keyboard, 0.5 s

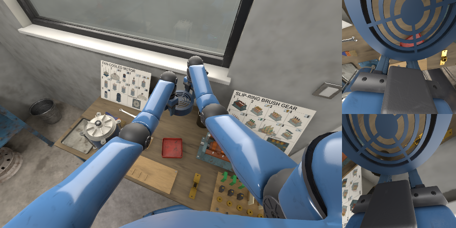R 120 664 649, 0 100 2, -67 -1 74, 43. L -11 667 530, -1 100 0, 67 0 -74, 43. Base. Head -13 53. Camera 917, 0 80 60, 100 0 0

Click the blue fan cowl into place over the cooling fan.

R> r27 x1 L> r26 x1
